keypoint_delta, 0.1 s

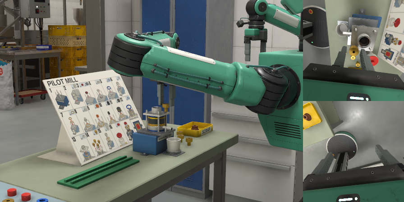R 440 136 1860, 1 100 0, 69 -1 72, 110. L 52 267 1515, 1 100 0, -78 1 62, 35. Camera 440, 0 17 99, 100 0 0

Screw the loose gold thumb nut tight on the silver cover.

R500500500 L499500500505500506497500496
